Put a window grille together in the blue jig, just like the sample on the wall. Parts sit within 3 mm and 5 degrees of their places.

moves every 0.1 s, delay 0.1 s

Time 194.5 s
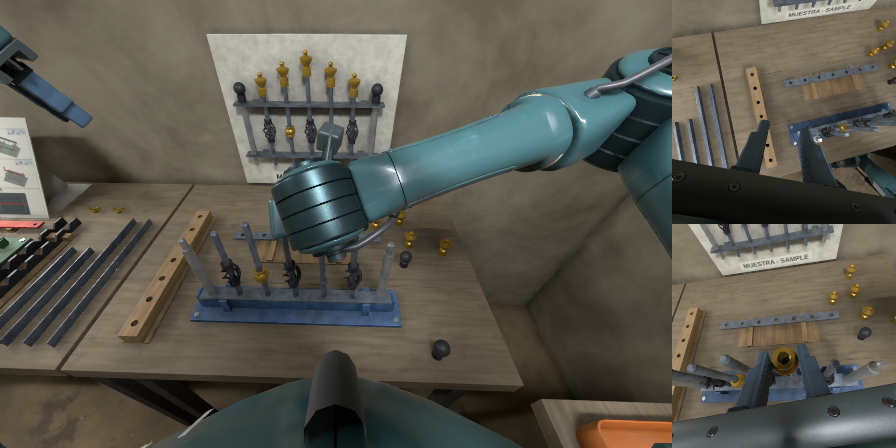C543 R494569329492569572599500511030e569520310 L407536344518591538590500457034e373519260 E500543

hold
hold
R500508500
R500518500
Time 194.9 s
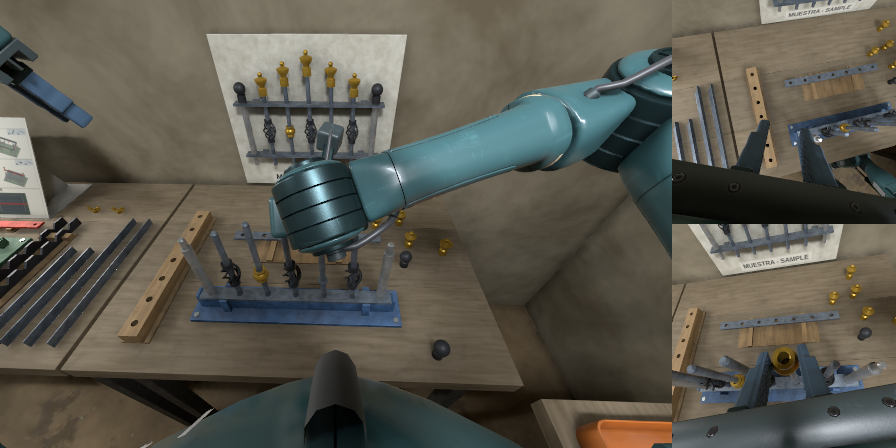C543 R494570329492569572599500511030e569521310 L407536344518590538590500457034e373519260 E500543

R500529500
R500536500e496518504
R500540499e493518503
R500541499
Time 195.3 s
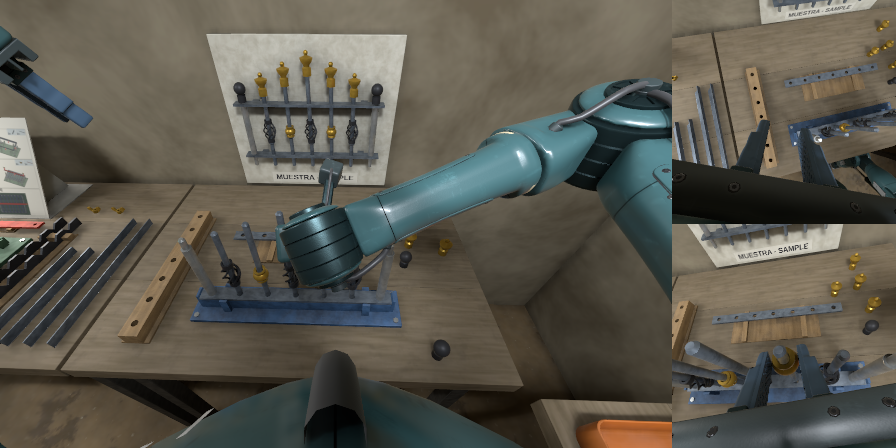C543 R494584329492569572599500511030e567528312 L406536344518591538590500457034e373519260 E500543

R500541500
R500540500
R501533500
R500525500
